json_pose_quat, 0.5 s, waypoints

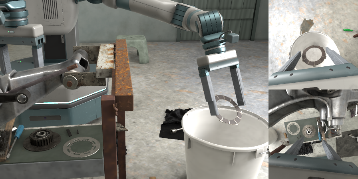R 677 71 415, 0 0 -100, -26 -97 0, 84. L 672 667 327, 36 21 -91, 50 -87 0, 113. Camera 1438 332 701, -93 6 -38, 6 100 0
{"right": {"position": [0.677, 0.071, 0.415], "rotation": [0.000, -0.991, 0.130, 0.000], "gripper": 0.084}, "left": {"position": [0.672, 0.667, 0.327], "rotation": [0.057, -0.944, -0.250, -0.206], "gripper": 0.113}}

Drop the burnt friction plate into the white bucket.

{"left": {"position": [0.673, 0.667, 0.327], "rotation": [0.057, -0.944, -0.250, -0.207], "gripper": 0.128}}
